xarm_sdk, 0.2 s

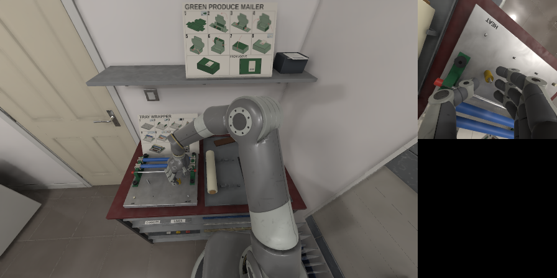R 433 378 102, -8 11 -99, -60 79 14, 32, tips 0 -29 176, 30 26 178, 0 27 178, -30 26 178. Base. Camera 22 165 816, 72 7 -69, 10 -99 0
arm.set_servo_cartesian([433.4, 378.0, 102.2, 172.1, 0.3, -142.9])
arm.set_gripper_position(178)
arm.move_thumb(0.0, -28.7, 175.6)
arm.move_index(30.3, 26.2, 177.8)
arm.move_middle(0.0, 26.5, 178.1)
arm.move_ring(-30.3, 26.4, 178.1)
base.move(0.0, 0.0, 0.0)

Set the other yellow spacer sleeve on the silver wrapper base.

arm.set_servo_cartesian([449.1, 352.6, 133.0, 172.5, 0.0, -143.9])
arm.set_gripper_position(177)
arm.move_thumb(0.0, -29.0, 175.5)
arm.move_index(30.3, 26.0, 177.7)
arm.move_middle(0.0, 26.6, 177.9)
arm.move_ring(-30.3, 26.7, 178.2)
